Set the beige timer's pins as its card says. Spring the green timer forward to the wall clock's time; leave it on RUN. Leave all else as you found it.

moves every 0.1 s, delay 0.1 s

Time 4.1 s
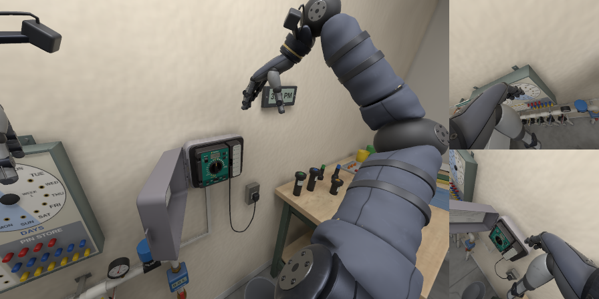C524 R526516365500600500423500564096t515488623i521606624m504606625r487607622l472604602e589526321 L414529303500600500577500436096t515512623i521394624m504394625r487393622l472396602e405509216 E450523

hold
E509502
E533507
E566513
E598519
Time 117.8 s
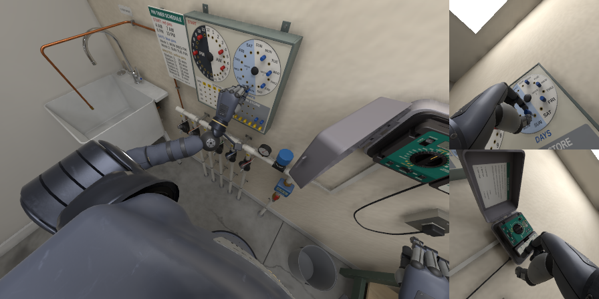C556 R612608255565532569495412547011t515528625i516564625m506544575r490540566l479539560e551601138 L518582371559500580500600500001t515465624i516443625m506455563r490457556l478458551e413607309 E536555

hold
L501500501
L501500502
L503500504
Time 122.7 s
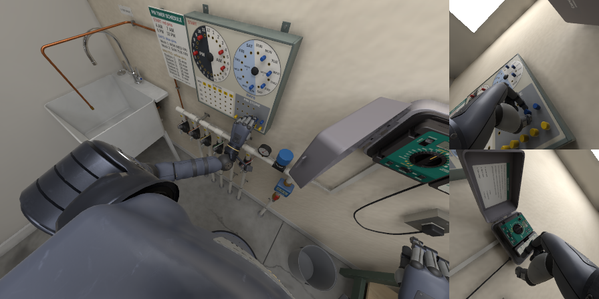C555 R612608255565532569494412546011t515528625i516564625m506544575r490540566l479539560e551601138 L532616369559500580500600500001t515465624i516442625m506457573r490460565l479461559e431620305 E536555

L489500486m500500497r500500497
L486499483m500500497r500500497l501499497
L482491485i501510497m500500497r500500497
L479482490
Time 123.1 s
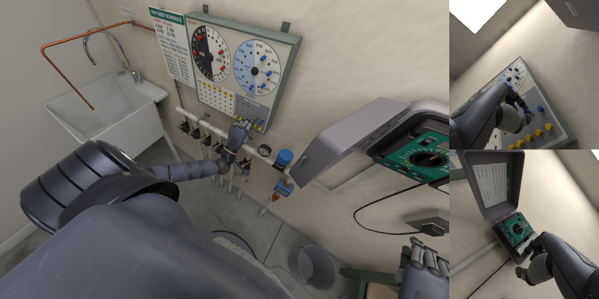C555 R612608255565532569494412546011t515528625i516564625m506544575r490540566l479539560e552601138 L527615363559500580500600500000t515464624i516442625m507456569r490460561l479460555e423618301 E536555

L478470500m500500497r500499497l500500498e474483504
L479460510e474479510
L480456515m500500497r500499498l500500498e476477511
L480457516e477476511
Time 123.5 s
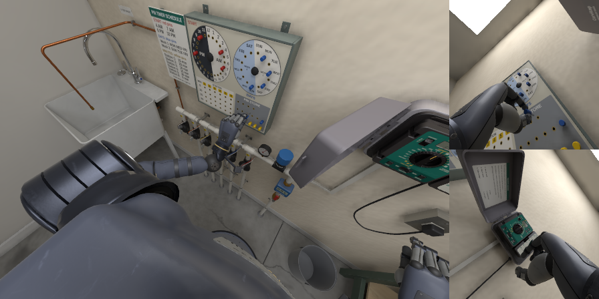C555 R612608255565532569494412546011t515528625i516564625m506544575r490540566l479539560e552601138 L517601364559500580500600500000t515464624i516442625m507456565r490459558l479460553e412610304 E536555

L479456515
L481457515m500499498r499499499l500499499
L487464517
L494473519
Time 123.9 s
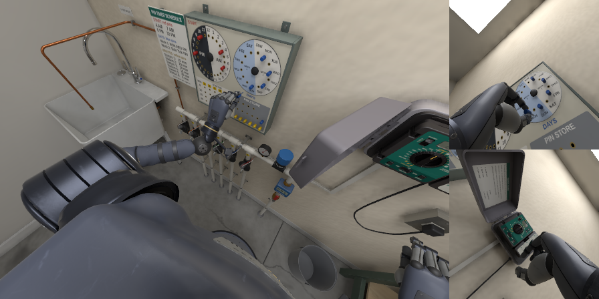C555 R612608255565532569494412546011t515528625i516564625m506544575r490540566l479539560e552601138 L510584370560500580500600500000t515464624i516442625m507456563r490459557l479460552e405601308 E536555

L501485517r500499499l500499499
L505494512
L504498506
hold
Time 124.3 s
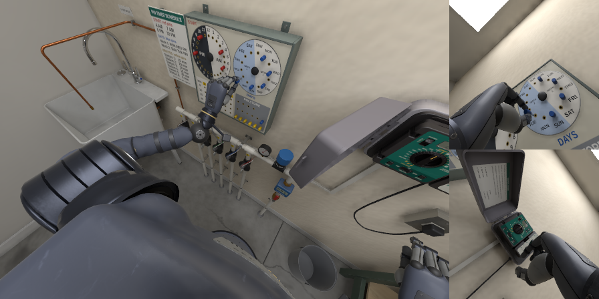C556 R612608255565532569495412547011t515528625i516564625m506544575r490540566l479539560e551601138 L509576377559500580500600500001t515464624i516442625m507455562r490457556l478458551e405599311 E536555

hold
L500501500
L501501501
L503500503
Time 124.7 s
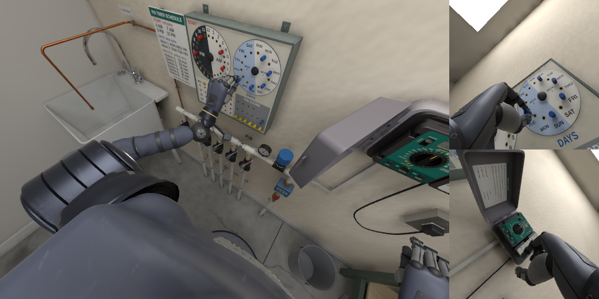C555 R612608255565532569494412546011t515528625i516564625m506544575r490540566l479539560e552601138 L509576377559500580500600500001t515464624i516442625m507455562r490457556l478458551e406599311 E536555

L505500506
L507500509
L509500511
L507500509
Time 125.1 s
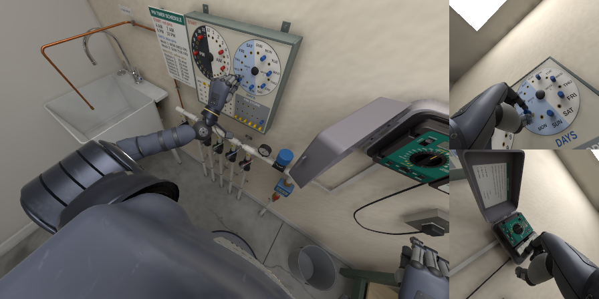C555 R612608255565532569494412546011t515528625i516564625m506544575r490540566l479539560e552601138 L511576380559500581500600500001t515464624i516442625m507455562r490457556l478458551e408601312 E536555

L504500506t501492498i501508498
L502500503t500497499i500503499
L501500501t500501500i500499500
Lt500502500i500498500
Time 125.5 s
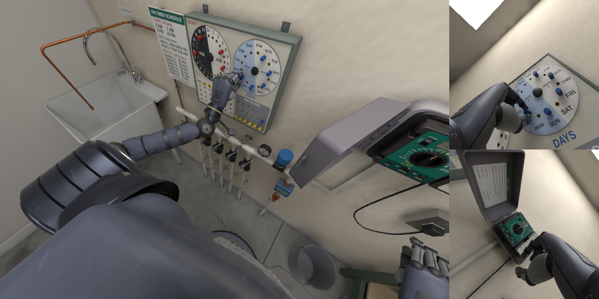C555 R612608255565532569494412546011t515528625i516564625m506544575r490540566l479539560e552601138 L514576383559500580500600500002t515465624i516442625m507455562r490457556l478458551e411602314 E536555

Lt500503500i499497500
Lt500504500i499496500
L500500500
Li499497500m500500502r500501502l500501501
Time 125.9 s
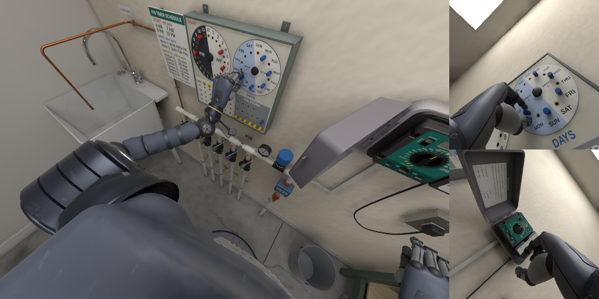C555 R612608255565532569495412547011t515528625i516564625m506544575r490540566l479539560e551601138 L514577383559500580500600500007t515469624i515438625m507455562r490457556l478458551e411602314 E536555

Li500498500r500503503
Lm500501506r500501505l501502505
L499500499t500501500m500501504r500501504l501501503
L493500491m499501507l501501506e490493498
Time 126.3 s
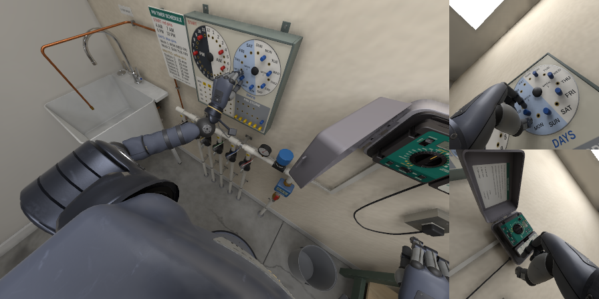C555 R612608255565532569494412546011t515528625i516564625m506544575r490540566l479539560e551601138 L514577383559500580500600500009t515470624i515435626m507456567r490459560l478460554e411602314 E536555

L488501482r500500502
L492509477m500500505r500500502l500500504
L500519476r500500502
L513530478r500500502
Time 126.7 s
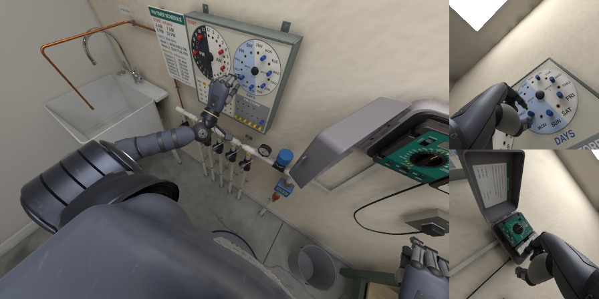C555 R612608255565532569494412546011t515528625i516564625m506544575r490540566l479539560e552601138 L511579375559500581500600500010t515471624i515435626m506457573r490460563l478461559e407601310 E536555

L522538481r500500502
L526542482r500500502
L525541481
L524541481e525520491
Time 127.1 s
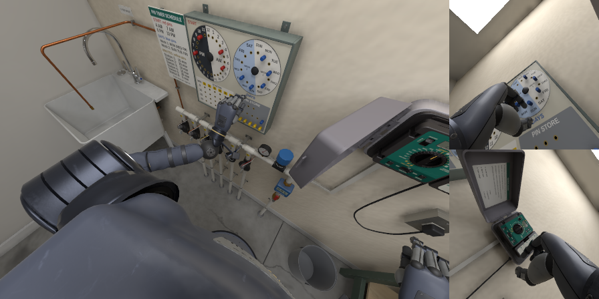C555 R612608255565532569495412547011t515528625i516564625m506544575r490540566l479539560e551601138 L520596366559500581500600500010t515471624i515435626m507457574r490460566l478460560e416613304 E536555

L524540482e525518492
L523535486e525517493
L521529491
L516518498
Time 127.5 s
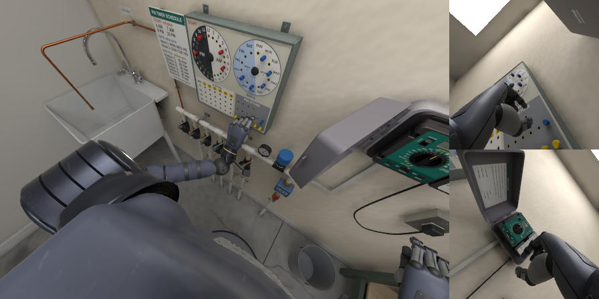C555 R612608255565532569494412547011t515528625i516564625m506544575r490540566l479539560e551601138 L530612360559500581500600500010t515471624i515435626m507457574r490460566l478460560e427620301 E536555

L510509503
L504503504
hold
hold
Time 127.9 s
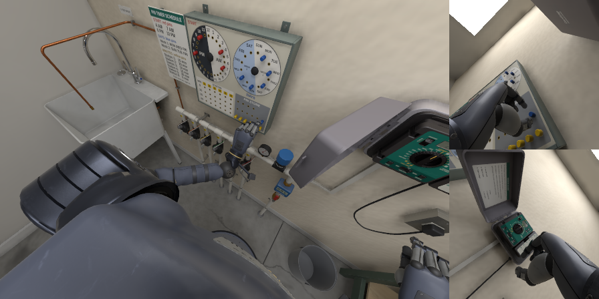C555 R612608255565532569495412546011t515528625i516564625m506544575r490540566l479539560e551601138 L534616360559500581500600500010t515471624i515435626m507457574r490460566l478460560e430621301 E536555

hold
L503499505
L507498510
L508499511
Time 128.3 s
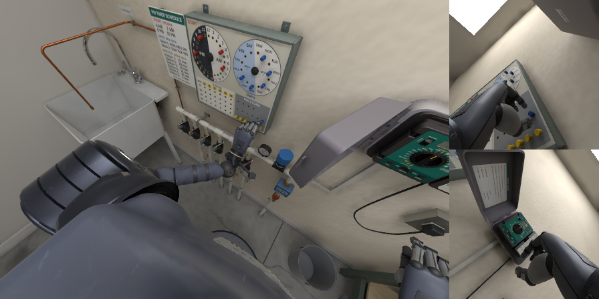C555 R612608255565532569494412546011t515528625i516564625m506544575r490540566l479539560e552601138 L535616362559500580500600500010t515471624i515435626m507457574r490460566l478460560e432621302 E536555

L507500509t500497500i500505500
L504500505t500496500i500506500
L502499502t500496500i500506500
Lt500496500i501506500
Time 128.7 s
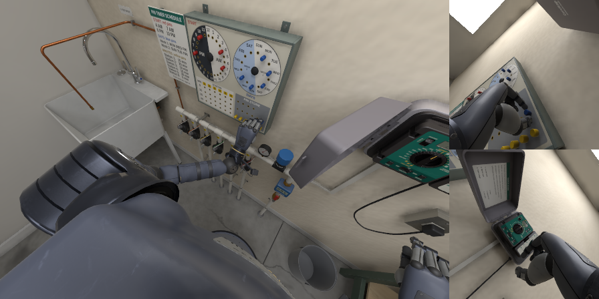C555 R612608255565532569495412547011t515528625i516564625m506544575r490540566l479539560e551601138 L537616365559500580500600500005t515468624i515440626m507457574r490460566l478460560e434622303 E536555

Lt500496500i501506500
Lt500499500i500503499
Lt501495498i501506497m500500499r500500499l501500499
L499500500t502490497i502510496m500500497r500500497l501500497
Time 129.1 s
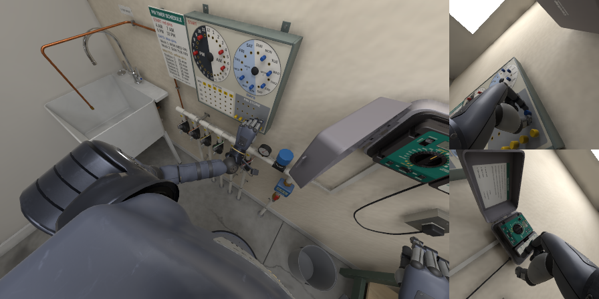C555 R612608255565532569494412546011t515528625i516564625m506544575r490540566l479539560e551601138 L537616365559500580500600500002t515467624i516443626m507457574r490460566l479460559e434622303 E536555

L497500497t502488496i502511496
L494500492m500500497r500500497l501500497
L490500487m500500497r500500497
L487499484m500500497l500500498
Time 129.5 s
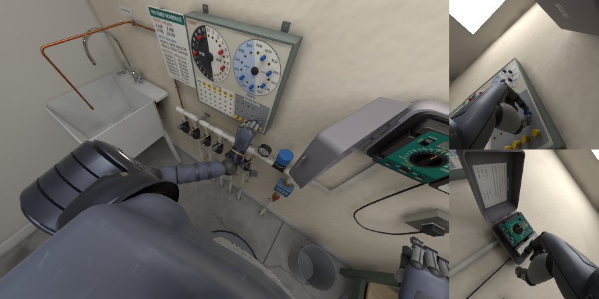C555 R612608255565532569495412546011t515528625i516564625m506544575r490540566l479539560e551601138 L535616362559500581500600500001t515466624i516444625m507457570r490460562l479460556e431622302 E536555

L483492484m500500497r500500497l500500498e479494495
L480483488
L480471498m500500497r500499497l500499498
L481462508
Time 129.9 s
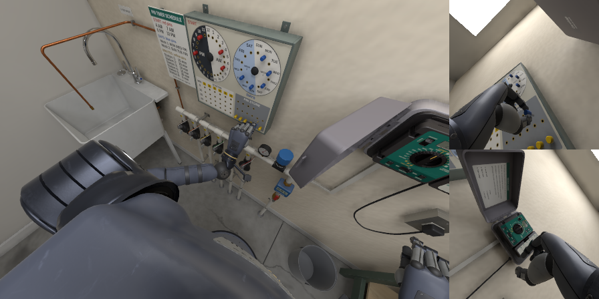C555 R612608255565532569494412546011t515528625i516564625m506544575r490540566l479539560e551601138 L528610357559500580500600500001t515466624i516444625m507456567r490460559l479460554e424619300 E536555

L482457513m500500497l500499498
L482457514e479480512
L482456514500500499500m500499498r500499499l500499499
L482456513
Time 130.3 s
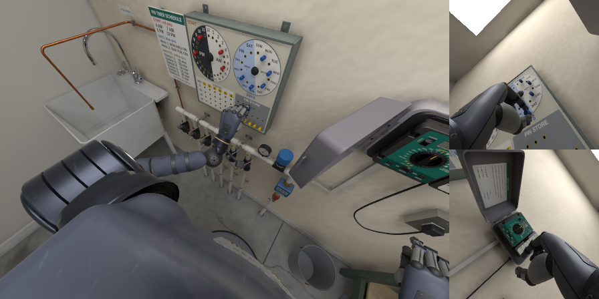C555 R612608255565532569494412546011t515528625i516564625m506544575r490540566l479539560e551601138 L520592362560500580500600500001t515466624i516444625m507456564r490459557l478459552e414612303 E536555

L482457513
L482457513r499499499
L482458513e483473513
L484460514
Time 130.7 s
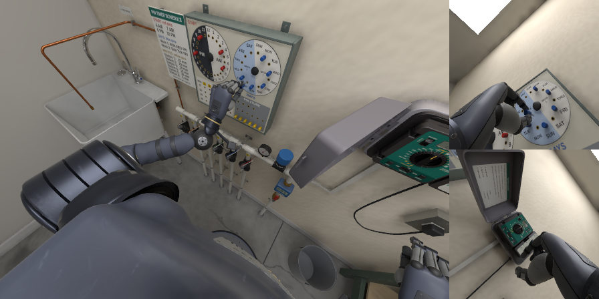C555 R612608255565532569494412546011t515528625i516564625m506544575r490540566l479539560e552601138 L511571369560500580500600500001t515466624i516444625m507455563r490458556l478458551e404599309 E536555

L490466516
L497475517
L502485515
L505494511
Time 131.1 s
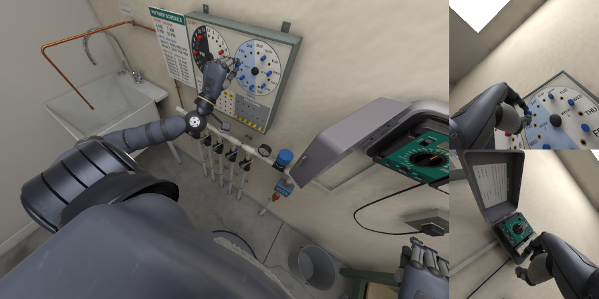C555 R612608255565532569494412546011t515528625i516564625m506544575r490540566l479539560e552601138 L508560375560500580500600500001t515466624i516444625m507455563r490458556l478458551e403594313 E536555

L504499506500500500500
hold
hold
hold
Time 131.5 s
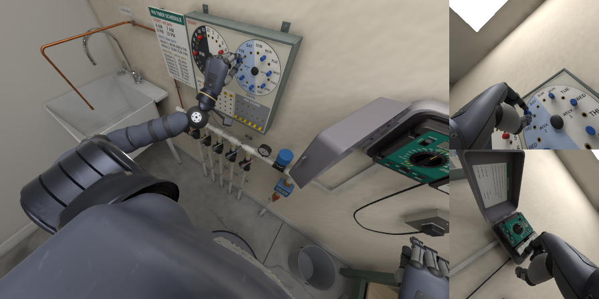C555 R612608255565532569494412546011t515528625i516564625m506544575r490540566l479539560e551601138 L510559377560500580500600500001t515466624i516444625m507455563r490458556l478458551e405595315 E536555

hold
L501500502
L503500504
L505500506
L507500509
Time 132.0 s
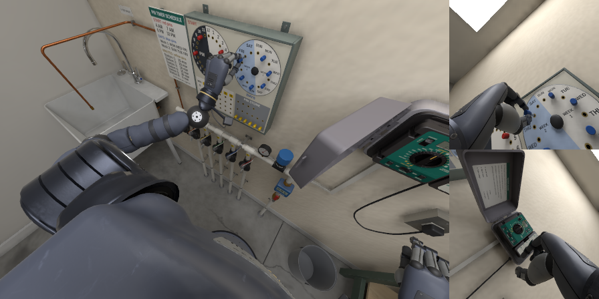C555 R612608255565532569494412546011t515528625i516564625m506544575r490540566l479539560e551601138 L510559378560500580500600500001t515466624i516444625m507455563r490458556l478458551e406595315 E536555

L508500511
L507500509
L504500506t502492498i501508498r500499500
L502500503t500497499i500503499
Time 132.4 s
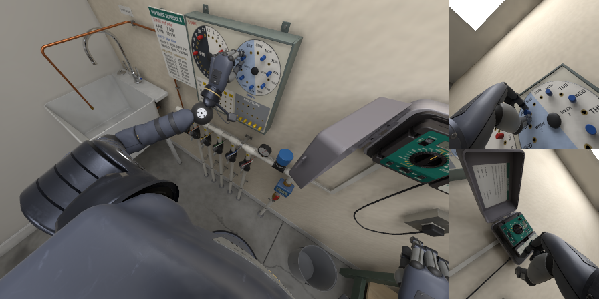C555 R612608255565532569495412547011t515528625i516564625m506544575r490540566l479539560e551601138 L513559382560500580500600500001t515466624i516443625m507455563r490458556l478458551e410598317 E536555

Lt500501500i500499500r500501500
Lt500502500i500498500r500501500
Lt500503500i500497500
Lt500504500i499496500
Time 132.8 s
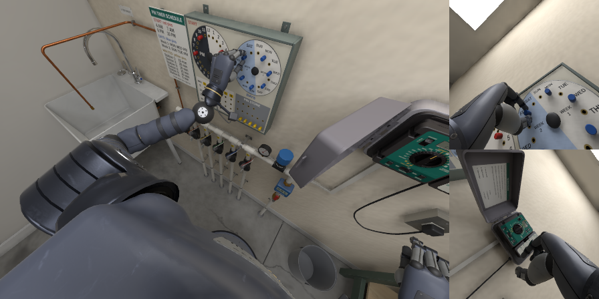C555 R612608255565532569494412546011t515528625i516564625m506544575r490540566l479539560e552601138 L514559383560500580500600500004t515468624i516442626m507455563r490458556l478458551e411598318 E536555

L500500500t500502500
Li499496500m500501503r500501502l500501502
L499500498m500501505r500500503l501502503
L494500491i500498500r500501503l500501502
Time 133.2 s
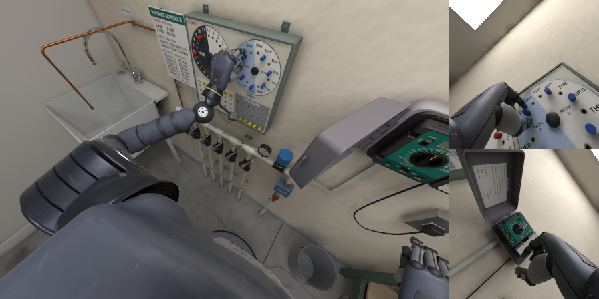C555 R612608255565532569494412546011t515528625i516564625m506544575r490540566l479539560e552601138 L514559383560500580500600500009t515471624i515437626m507456564r490459557l478459552e410598318 E536555

L488502484m499500507r500501506l501502503
L485510482t500501500l501502503
L487521485m500500505r500500504l501502503
L492534492r500500502l500500502e492502488
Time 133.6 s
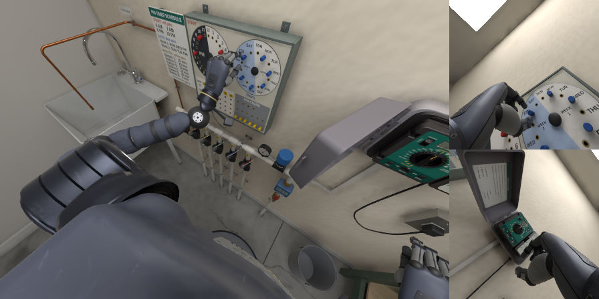C555 R612608255565532569494412546011t515528625i516564625m506544575r490540566l479539560e551601138 L509561377560500580500600500009t515471624i515435626m506457571r490460563l479461556e405595314 E536555

L497544499m500500502r500500502e499508490
L499549502l500500501e504513491
L499550502l501500501e506514492
L498549501e507513493
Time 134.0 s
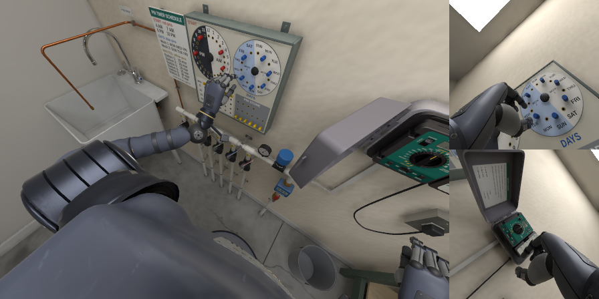C556 R612608255565532569494412547011t515528625i516564625m506544575r490540566l479539560e551601138 L507581376560500580500600500010t515471624i515435626m506457574r490460566l478462558e404600308 E536555

L498548501l500499501e509513494
L499549502
L499549502
L498548502
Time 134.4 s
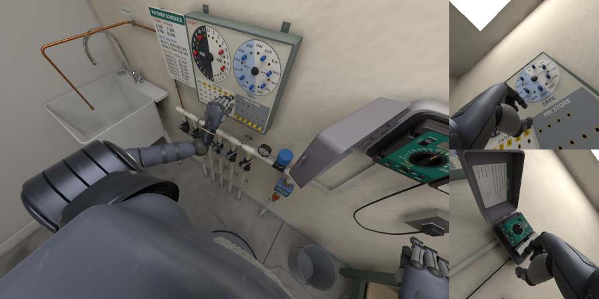C555 R612608255565532569494412546011t515528625i516564625m506544575r490540566l479539560e552601138 L506603376560500580501600500010t515471624i515435626m506457574r490460566l478461559e409607306 E536555

L498546502
L500540503
L502532505
L504520507
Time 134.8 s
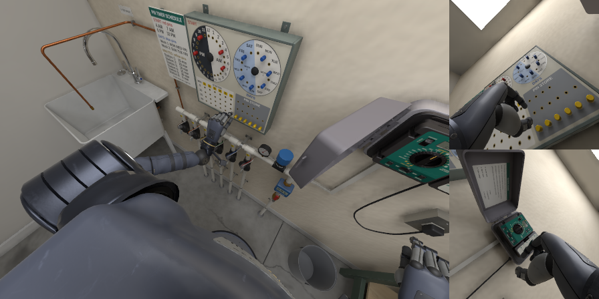C555 R612608255565532569494412547011t515528625i516564625m506544575r490540566l479539560e552601138 L506622377560500580501600500010t515471624i515435626m506457574r490460566l478461559e417613304 E536555

L505510507
L504503505
hold
hold
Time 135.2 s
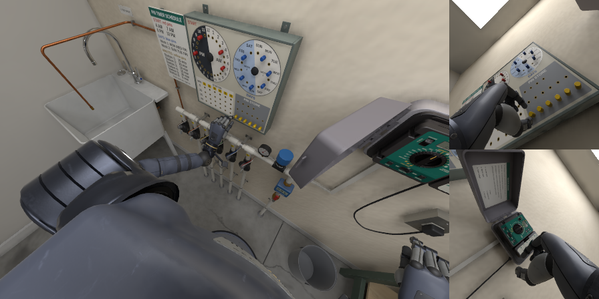C555 R612608255565532569495412547011t515528625i516564625m506544575r490540566l479539560e551601138 L508626380560500580500600500010t515471624i515435626m506457574r490460566l478461559e420614305 E536555

hold
L503499505
L506499509e506499508
L507499510
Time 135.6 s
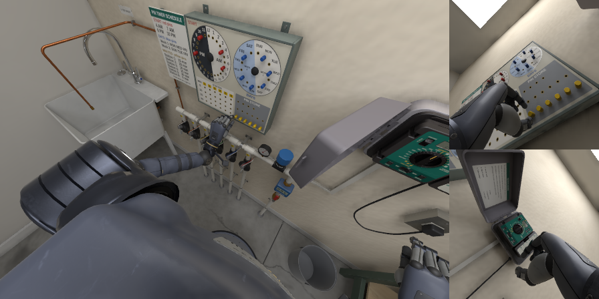C555 R612608255565532569494412546011t515528625i516564625m506544575r490540566l479539560e552601138 L509626382560500580500600500010t515471624i515435626m506457574r490460566l478461559e421614307 E536555

L506500509t500497501i500505500
L504500505t500496501i500506500
L502500502t500495500i500506500
Lt500494500i501506500
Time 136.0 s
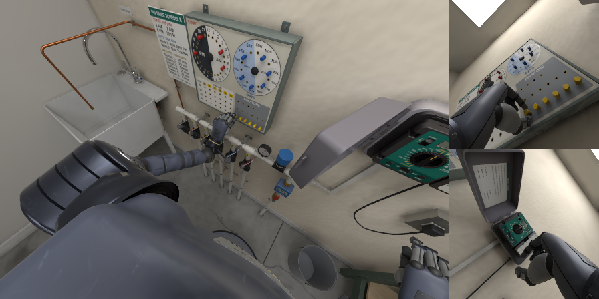C555 R612608255565532569494412547011t515528625i516564625m506544575r490540566l479539560e551601138 L511626384560500580500600500005t515468625i516440626m506457574r490460566l478461559e423614308 E536555

L500500500t500494500i501506500
Lt500497499i500504499
Lt501493497i501508497m500500498r500500499l501500499
L500500500t501489496i502511495m500500497r500500497l501500497
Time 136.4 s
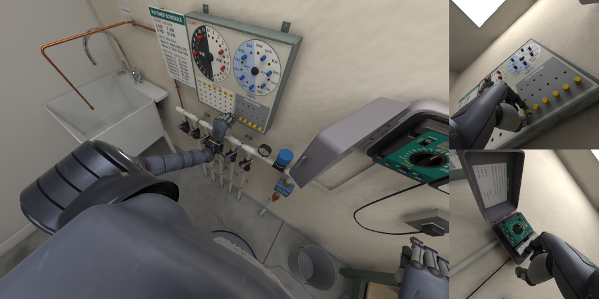C555 R612608255565532569494412546011t515528625i516564625m506544575r490540566l479539560e551601138 L511626384560500580500600500001t515466625i516443626m506457574r490460566l479461559e423614308 E536555

L497500496t501488496i502512495m500500497
L494500491m500500497r500500497l501500497
L490500487i502511496m500500497r500500497
L486500485m500500497r500500497l500500498
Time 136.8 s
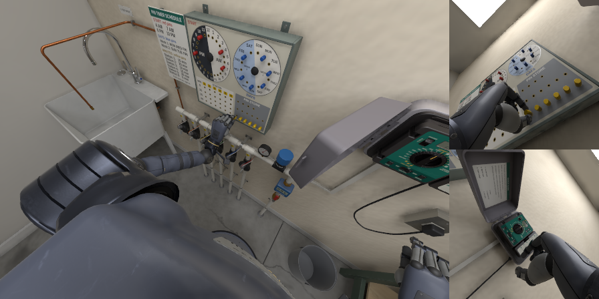C555 R612608255565532569495412546011t515528625i516564625m506544575r490540566l479539560e551601138 L509626382560500580500600500001t515466624i516444625m506457570r490460562l479461556e421614307 E536555

L477498488
L469497496m500500497r500499497l500499498
L463496512
L459494526m500500497r500499498l500499498
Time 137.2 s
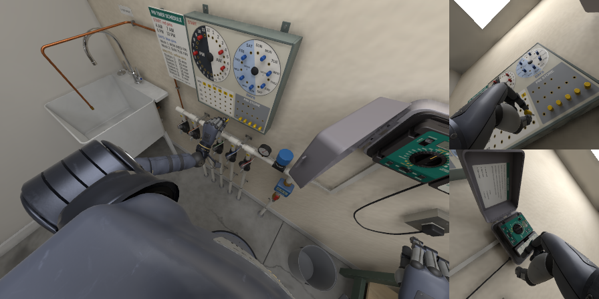C555 R612608255565532569494412546011t515528625i516564625m506544575r490540566l479539560e552601138 L496625380560500580500600500001t515466624i516444625m506456566r490460558l479460553e411609305 E536555

L457494532e486479512
L458494532t502488496m500499497r500499498l500499499e489480513
L458494532
L460494531
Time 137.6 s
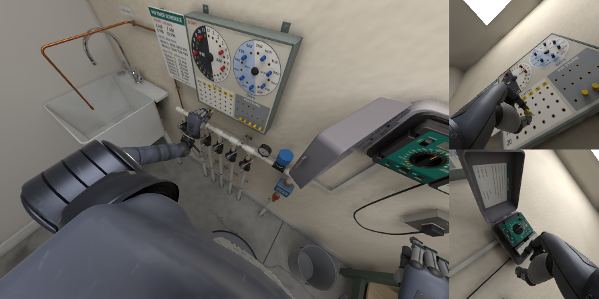C555 R612608255565532569494412546011t515528625i516564625m506544575r490540566l479539560e552601138 L477622394560500580500600500001t515465624i516443625m506455563r490459557l478459552e406600310 E536555

L468494531r499499499l500499499
L479495529
L492498522
L502500515
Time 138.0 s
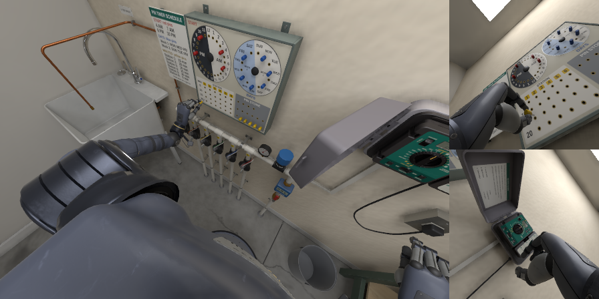C555 R612608255565532569494412547011t515528625i516564625m506544575r490540566l479539560e552601138 L467620406560500580500600500001t515465624i516443625m506455563r490458556l478458551e408599314 E536555

L504500507
hold
hold
hold
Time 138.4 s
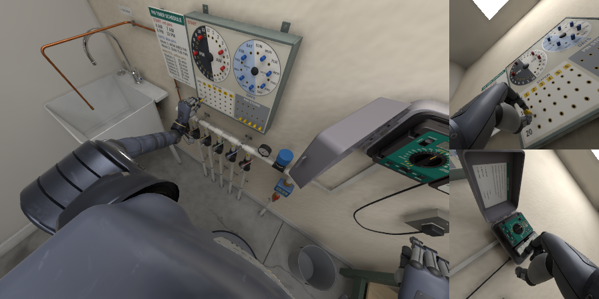C555 R612608255565532569494412546011t515528625i516564625m506544575r490540566l479539560e552601138 L468620407560500580500600500001t515465624i516443625m506455563r490458556l478458551e409600315 E536555

L500500501
L501500503
L503500505
L505500507
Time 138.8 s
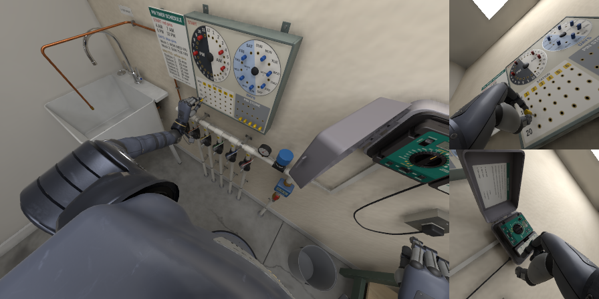C555 R612608255565532569494412546011t515528625i516564625m506544575r490540566l479539560e552601138 L468620409560500580500600500001t515465624i516443625m506455563r490458556l478458551e410600315 E536555

L508500509
L509500511
L507500509
L504500506t501492497i501509497r500499500
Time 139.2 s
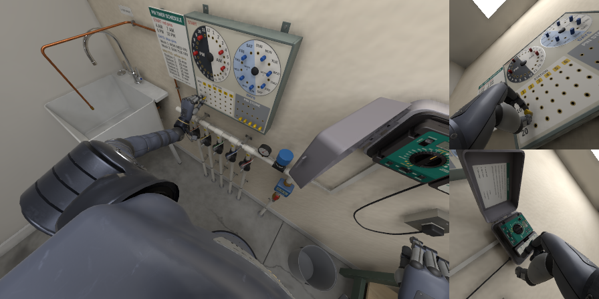C555 R612608255565532569494412546011t515528625i516564625m506544575r490540566l479539560e552601138 L471620413560500580500600500001t515465624i516443625m506455563r490458556l478458551e414601317 E536555

L502500503t500497499i500503499
Lt500501500i500499500r500501500
Lt500502500i500498500r500501500
Lt500503500i500497500
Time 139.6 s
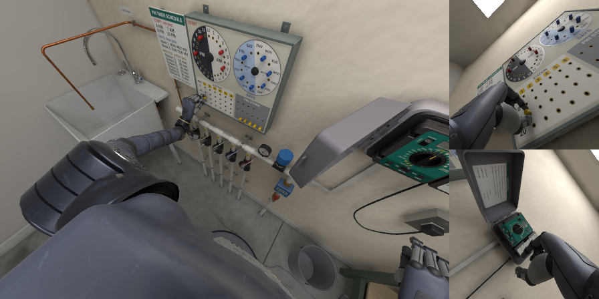C555 R612608255565532569494412546011t515528625i516564625m506544575r490540566l479539560e552601138 L472620414560500580500600500004t515467624i516442626m506455563r490458556l478458551e416602318 E536555

L501500501t500504500i500496500
Li499494500m500501505r500501502l500502503
Li499494500m500501504r500501506l500501503
L499500499m500501507r500501505l501502506
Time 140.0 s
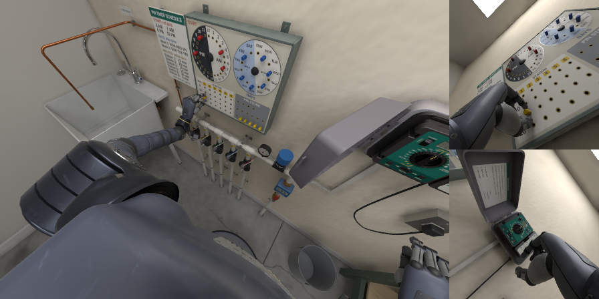C555 R612608255565532569494412546011t515528625i516564625m506544575r490540566l479539560e552601138 L472620414560500580500600500010t515471624i515436625m506456567r490459559l478459553e416602318 E536555

L493500491i500499500m500500505l501500504
L489500482m500500505r500500502l500500503
L494500475i500501500m500500502r500500502l500500502
L505501472m500500502r500500502e485495490
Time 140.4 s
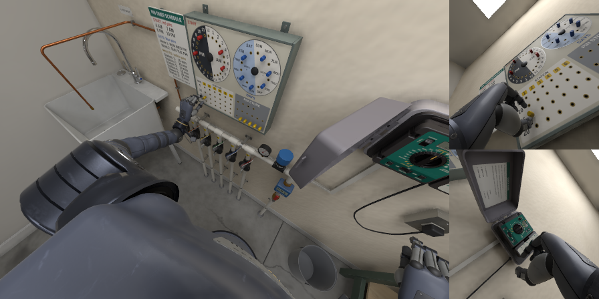C555 R612608255565532569494412546011t515528625i516564625m506544575r490540566l479539560e552601138 L470621407560500580500600499011t515471624i515435625m507457572r490460563l478460558e410600314 E536555

L521503471m500500502r500500502
L534505471r500500502l501500501
L539505471r500500502
L539505471l500501501
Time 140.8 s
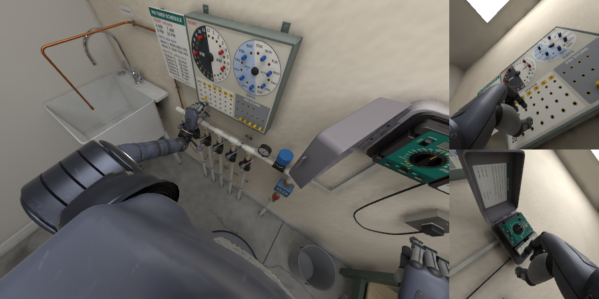C555 R612608255565532569495412547011t515528625i516564625m506544575r490540566l479539560e551601138 L482622394559500581500600500010t515471624i515435625m507457574r490460565l479460559e408603310 E536555

L538505471
L538505471e511515493
L538505471e513515493
L537505473e515516492
